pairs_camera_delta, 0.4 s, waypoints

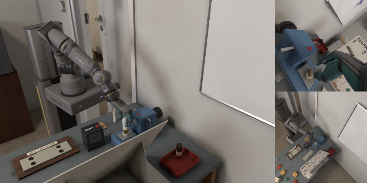R -52 134 1003, 3 88 47, 78 28 -57, 18, tips 13 24 104, 18 54 105, 3 55 105. Base. Camera 700, -3 -88 -47

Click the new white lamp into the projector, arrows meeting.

position x=+0 y=+14 z=+8 rotation rx=+0.0 ry=+0.0 rz=+0.0 grip=-14 thumb thumb_x=+1 thumb_y=+14 thumb_z=-4 index index_x=-1 index_y=-8 index_z=-3 middle middle_x=+0 middle_y=-5 middle_z=-2 | base forward=+0 left=+0 turn_left=+0.0
